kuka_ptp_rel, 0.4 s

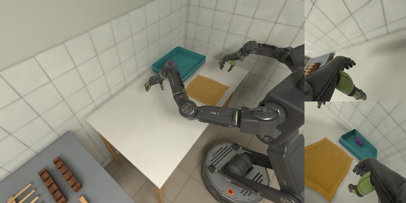R joints 66 52 -57 121 58 -83 44, 470 -172 953, 0 0 -100, 96 30 0, 38, tips 15 20 125, 21 73 125, 4 73 125, -12 74 122, -28 76 109. L joints 71 30 -53 64 28 -90 65, 663 329 924, 1 0 -100, -70 -71 -1, 90, tips 15 6 125, 21 -99 125, 4 -100 125, -13 -100 122, -27 -96 106. Torso joints 369. Base. Camera -25 798 1722, 56 -35 -75, -59 -80 -6

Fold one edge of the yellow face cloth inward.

R: GRIP(37.9)
L: GRIP(89.9)
SET_base({forward -41.8, left -37.6, turn_left 9.97})
